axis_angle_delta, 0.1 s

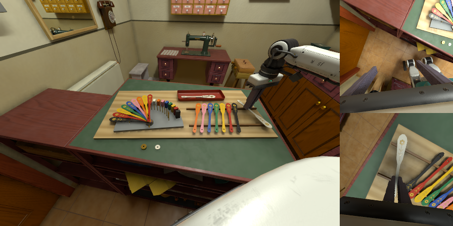R 393 -570 49, 0 0 -100, 10 100 0, 8. L 381 308 291, 0 0 -100, 0 -100 0, 128. Base. Head -24 44. Camera 145 -34 431, 66 -29 -69, -41 -91 0

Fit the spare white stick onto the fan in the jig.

right position: 1.4 3.9 1.3; rotation: 0.00 0.00 1.00 13.5; gripper: 0.0
left position: 0.0 0.0 0.0
base: 0.0 0.0 0.0
head: 0.1 -0.1
